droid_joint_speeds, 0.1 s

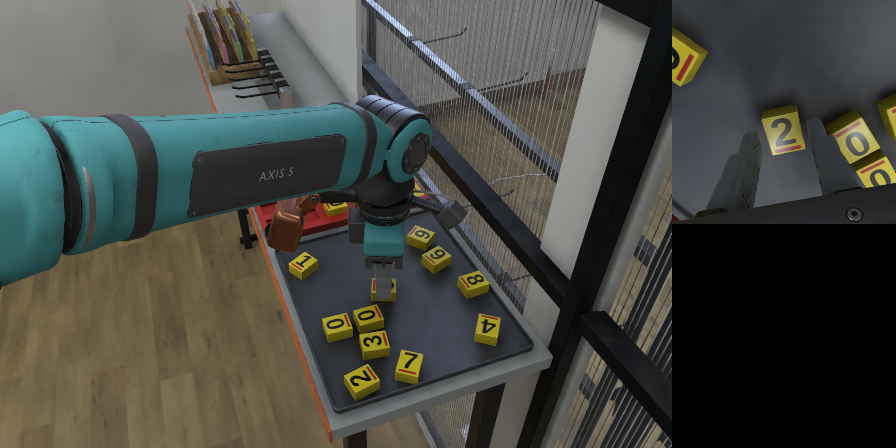R joints -46 4 107 0 70 -129, 486 443 36, 0 0 -100, -7 -100 0, 37. Camera 449 -105 606, -3 76 -65, 100 1 -4

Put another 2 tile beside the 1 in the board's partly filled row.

[0.00, 0.01, 0.02, 0.00, -0.03, 0.00, 0.66]
